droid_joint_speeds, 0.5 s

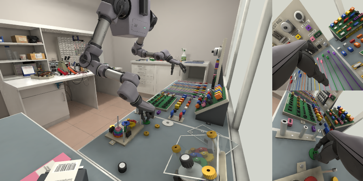R joints -22 23 102 58 -57 -64, 295 -291 19, 3 5 -100, 57 82 5, 0, tips 14 35 124, 21 57 126, 5 44 70, -11 40 61, -27 37 56. L joints -46 20 133 -4 -36 23, 290 320 189, 24 0 -97, -97 0 -24, 96, tips 15 12 123, 26 -105 124, 5 -106 125, -16 -106 122, -40 -102 103. Torso joints 575. Base. Camera 576 -824 391, -52 80 -31, 84 54 -1

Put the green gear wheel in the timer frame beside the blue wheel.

[-0.05, 0.05, 0.13, -0.01, -0.02, 0.10, 1.00, 0.002, 0.000, 0.000, 0.000, 0.000, 0.000, 0.000, 0.000, -0.006, 0.000, 0.003, -0.008, 0.000, 0.002, -0.004, 0.00, -0.01, 0.00, 0.00, 0.00, -0.01, 0.00, 0.000, 0.000, 0.000, 0.000, 0.000, 0.000, 0.000, 0.000, 0.000, 0.000, 0.000, 0.000, 0.000, 0.000, 0.000, 0.000, 0.000, 0.000, 0.000]
